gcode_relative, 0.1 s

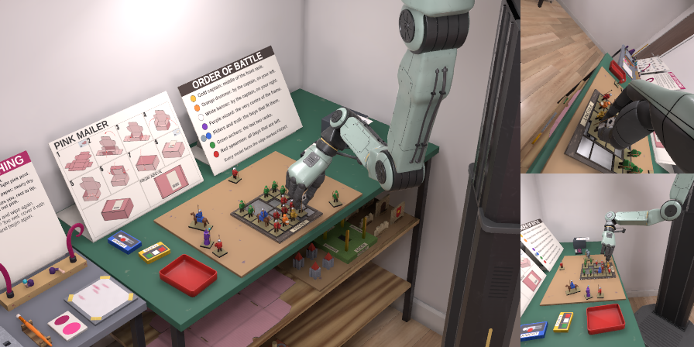R 351 -303 68, 20 -9 -98, 68 73 8, 1, tips 20 41 148, 22 68 150, 8 54 76, -13 51 67. Base. Camera 287 1518 1370, 8 -83 -55, -100 -9 -1

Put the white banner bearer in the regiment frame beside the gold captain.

G91 G1 X0.1 Y-0.3 Z-3.4 A0.0 B0.0 C0.0 S0.0
